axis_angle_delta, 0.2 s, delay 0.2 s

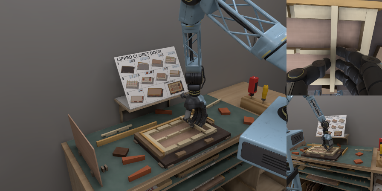R 568 -184 941, -2 -5 -100, -26 -96 5, 7, tips 0 -19 176, 30 11 178, 0 11 178, -30 12 178. Base. Camera -25 807 1610, 64 -65 -40, -72 -69 -5

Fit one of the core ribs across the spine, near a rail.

position: 0.4 -0.4 -0.6; rotation: 0.95 0.31 0.00 0.7; gripper: 0.0; thumb: 0.0 1.4 -0.5; index: 0.0 -0.8 -0.3; middle: 0.0 -0.7 -0.3; ring: 0.0 -0.7 -0.3
base: 0.0 0.0 0.0
